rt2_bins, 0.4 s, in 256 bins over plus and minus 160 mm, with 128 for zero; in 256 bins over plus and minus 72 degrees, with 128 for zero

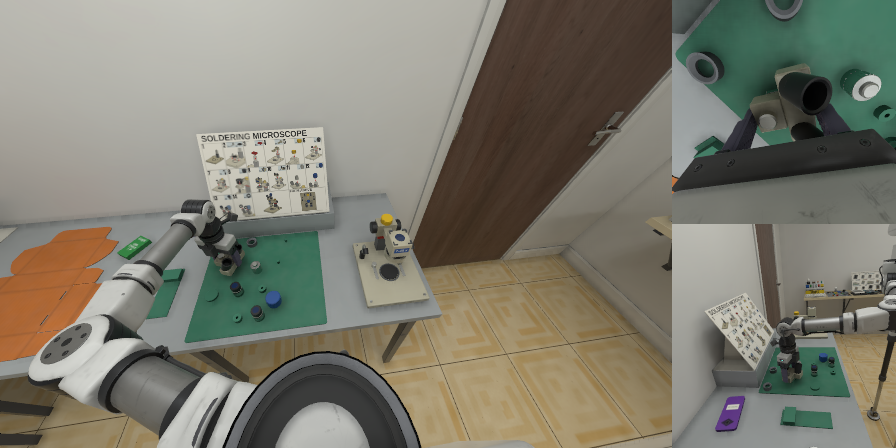R 743 300 42, 0 0 -100, -36 -93 0, 74. Base. Camera 251 -10 677, 69 -9 -72, -13 -99 0

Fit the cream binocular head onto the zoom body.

0 119 84 171 128 128 115 108 128 128 128
